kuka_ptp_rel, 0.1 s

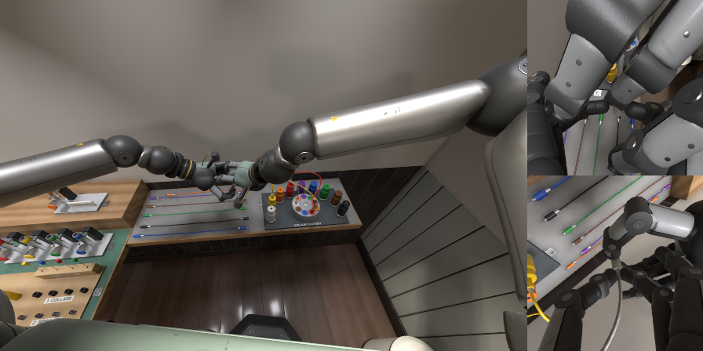R joints 111 16 -109 117 -41 -20 109, 512 123 1079, 42 51 -75, 5 81 59, 0, tips 0 -6 144, 23 56 151, 0 11 147, -23 48 150. L joints 85 69 -93 118 -37 16 155, 515 136 1053, 20 -75 -63, -97 -22 -6, 16, tips 0 19 129, 23 -81 144, 0 -14 131, -23 -81 144. Torso joints 787. Base. Camera 135 9 1514, 69 6 -72, 8 -100 0

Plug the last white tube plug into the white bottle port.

L: GRIP(40.0)
L: SET_index({index_x 0.0, index_y -3.2, index_z -1.5})
L: SET_middle({middle_x 0.0, middle_y -0.3, middle_z 1.1})
L: SET_ring({ring_x 0.0, ring_y -2.0, ring_z -2.3})
